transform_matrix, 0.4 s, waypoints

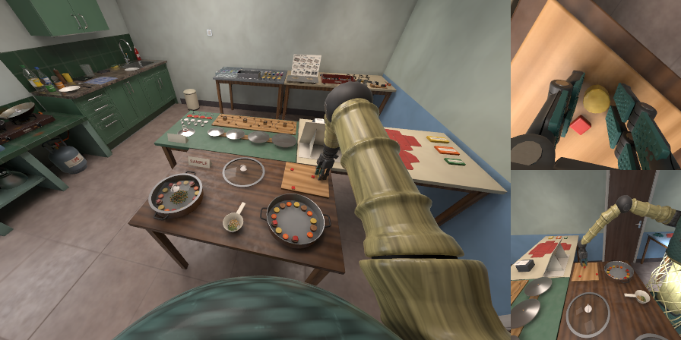R 866 -449 39, 0 0 -100, -100 -10 0, 39. Camera 132 -4 803, 72 -3 -69, -4 -100 0
matrix: 0.095 -0.995 -0.004 0.866 -0.995 -0.095 -0.001 -0.449 0.000 0.004 -1.000 0.039; gripper: 0.039

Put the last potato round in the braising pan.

matrix: 0.095 -0.995 -0.004 0.866 -0.995 -0.095 0.000 -0.449 0.000 0.004 -1.000 0.038; gripper: 0.027
